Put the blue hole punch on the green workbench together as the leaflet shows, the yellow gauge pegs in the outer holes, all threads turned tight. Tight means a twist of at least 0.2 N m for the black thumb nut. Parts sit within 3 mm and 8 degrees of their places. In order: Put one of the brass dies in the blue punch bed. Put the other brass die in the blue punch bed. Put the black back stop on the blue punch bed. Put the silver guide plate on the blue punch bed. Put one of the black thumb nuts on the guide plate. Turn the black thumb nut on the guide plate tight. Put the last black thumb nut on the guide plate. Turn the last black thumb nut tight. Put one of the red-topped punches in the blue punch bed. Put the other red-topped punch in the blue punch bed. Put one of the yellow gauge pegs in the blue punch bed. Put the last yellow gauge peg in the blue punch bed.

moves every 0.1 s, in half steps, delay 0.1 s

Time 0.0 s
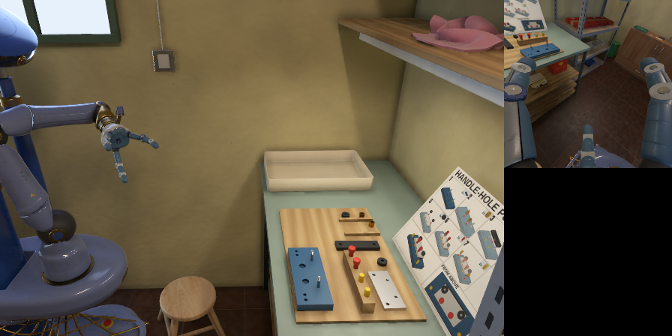C527 R407612494558530424419526448142t500418647i571541647m429541647e320587478

hold
R500498500t500506500i495497500m505497500
R500496500t500512500i490494500m510494500
R500496500t500511500i490494500m510494500
Rt500509499i491495499m509495499
R500498500t500506500i491495500m509495500
Rt500505500i490495500m510495500
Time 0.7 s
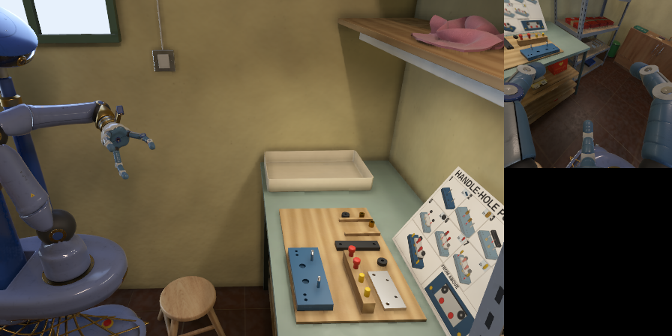C527 R407612494558530424419526448120t500431647i559534647m441534647e320587478

Rt500506500i490494500m510494500
R500498500t500507500i490494500m510494500
R500492500t500508500i490494500m510494500e500492500
R500484500t500508500i490494500m510494500e500482500
R500474500t500508500i490494500m510494500e500472500
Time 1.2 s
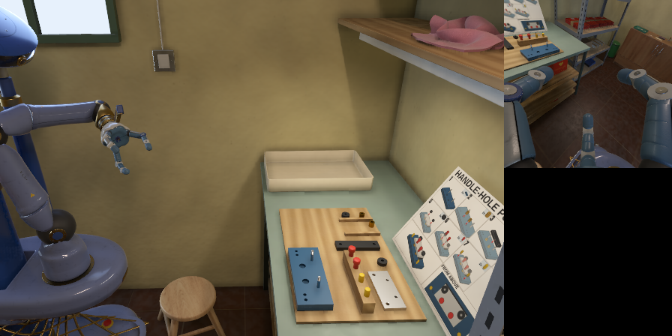C527 R407611494558530424419526448091t500442647i544525647m456525647e320587478

R500466500t500508500i490494500m510494500e500464500
R500456500t500508500i489494500m511494500e500460500
R500450500t500511500i489494500m511494500e500460500
R502452499t500512500i489494500m511494500e500460500
R502454499t500512500i490494500m510494500e500460500
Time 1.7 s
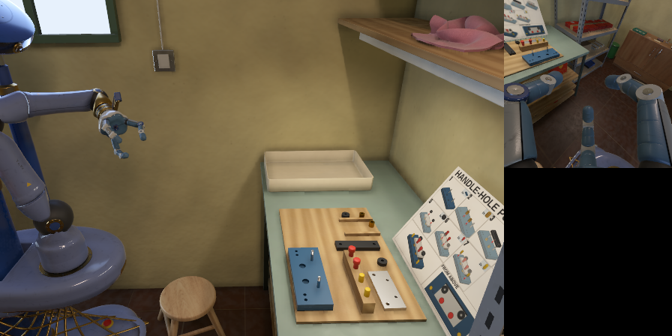C527 R407602494558530424419526448062t500453647i530517647m470517647e320577478

R500460500t500512500i495497500m505497500e500460500
R500462500t500513500i496498500m504498500e500460500
R500460500t500507500i498499499m502499499e500460500
R500460500t500506497i489494495m511494495e500460500
R500458500t500512494i481489490m519489490e500460500
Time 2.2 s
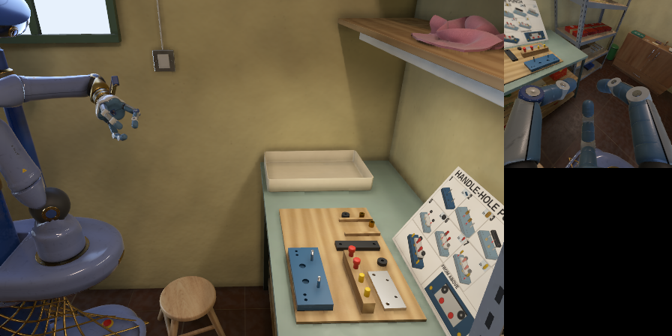C527 R407590494558530424419526448032t500473647i520511647m480512647e320566478

R500460500t500517491i477486485m523486485e500460500
R499462498t500499503i508505504m492505504e500460500
R500460500t500493506i513509507m487509507e500460500
R500460500e500460500
R500460500e500460500
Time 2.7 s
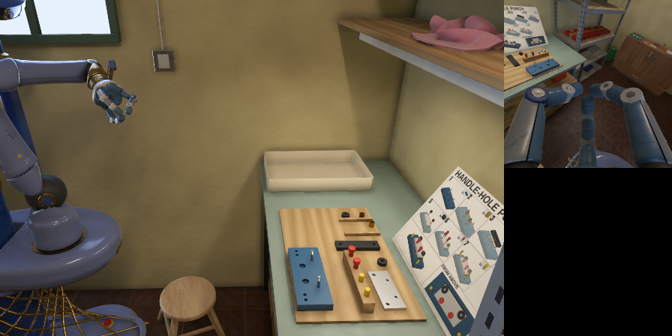C527 R407578494558530424419526448016t500481645i513507644m487507644e320555478

R500460500e500460500
R500460500e500460500
R500460500e500460500
R500462500e500460500
R500462500e500460500
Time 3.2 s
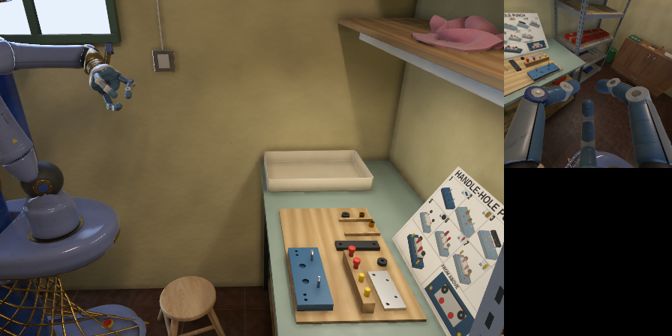C527 R407567494558530424419526448027t500478647i518510646m482510646e320544478

R500460500e500460500
R500458500e500460500
R502460499e500460500
R502466499e500460500
R500476500e500462500
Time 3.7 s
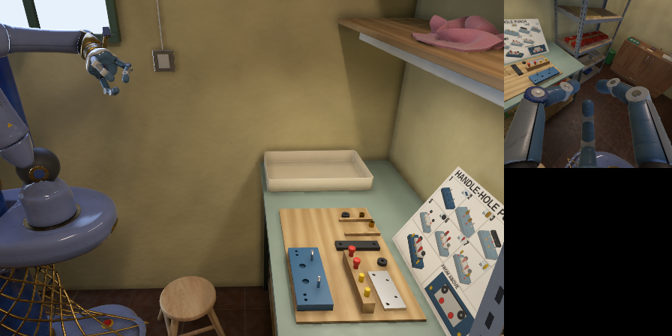C527 R407556494558530424419526448027t500478647i518510646m482510646e320533478

R500486500e500476500
R500494500
hold
hold
hold
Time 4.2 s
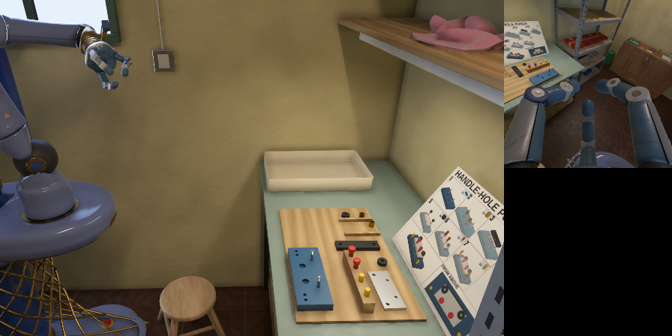C527 R407552494558530424419526448027t500478647i518510646m482510646e320528478

B501499500
B504492501
B509481502
B514470502
B519461503
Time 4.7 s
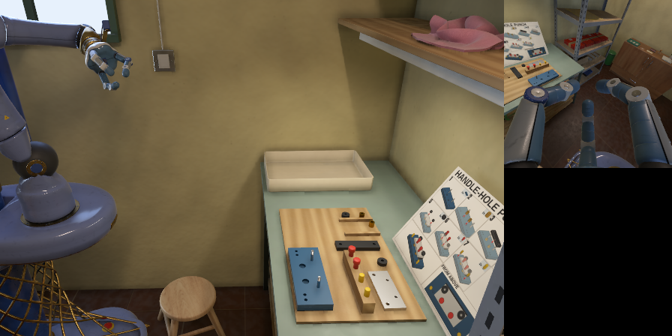C527 R409552489558530424419526448027t500478647i518510646m482510646e322528474

B523453504
B525447504
B526444504
B527444505
B526446505
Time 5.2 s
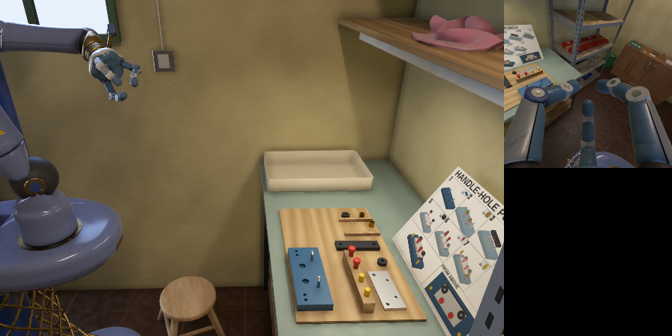C527 R423552462559530425420526447027t500478647i518510646m482510646e335528448

B524451504
B520459503
B515468502
B510479501
B505490501
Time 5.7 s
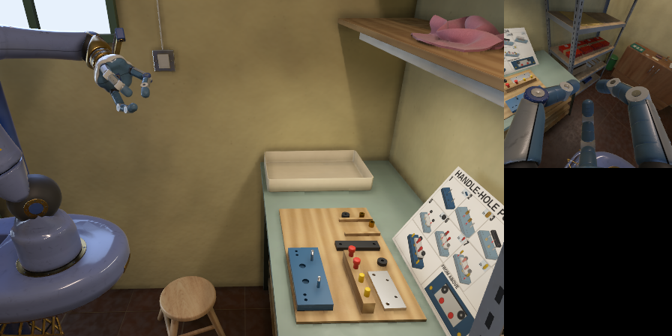C527 R435552441560530426420526446027t500478647i518510646m482510646e347528424

B504498501
B509502500
B516505500
B522506500
B528508500
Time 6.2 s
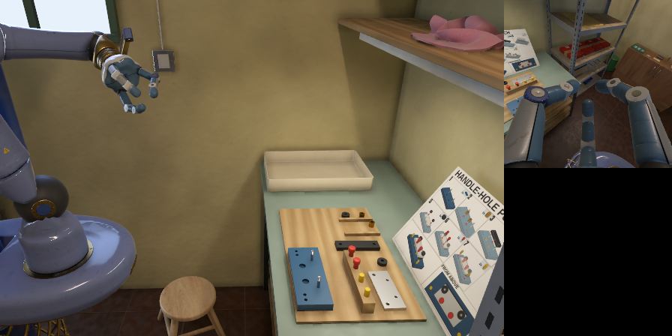C527 R440552442560530426420526445027t500478647i518510646m482510646e353528423

B533509501
B538510501
B543511500
B546512500
B548513501
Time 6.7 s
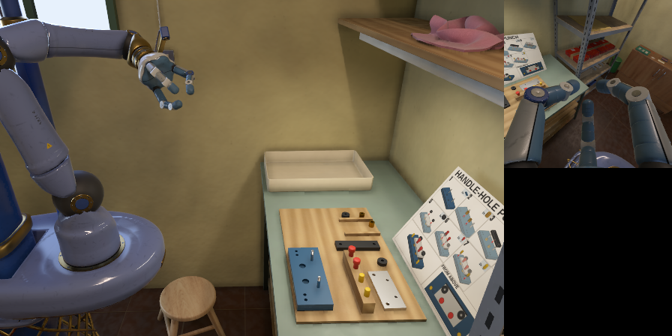C527 R460552448560530426420526445027t500478647i518510646m482510646e372528428

B549513501
B549513501
B549512501
B547512500
B544511500
